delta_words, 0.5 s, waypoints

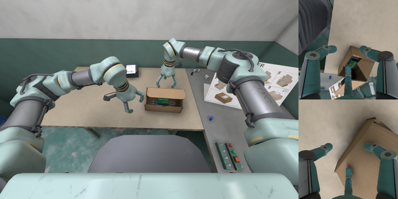R 112 487 517, 0 100 4, -5 4 -100, 89, tips 0 -52 147, 45 26 146, -45 27 146. L -86 449 321, 16 98 14, -75 3 66, 66, tips 0 41 147, 36 -21 147, -35 -20 147. Base. Head 0 52. Camera 602, 0 79 61, 100 0 0

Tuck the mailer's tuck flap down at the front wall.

R down 1 tipaway 0 open 1t500500500i500500500m499502501 L right 62 up 16 near 51 tipnear 15 ccw 8 tipleft 9 close 1t500500500i500500500m501500500 B500500500
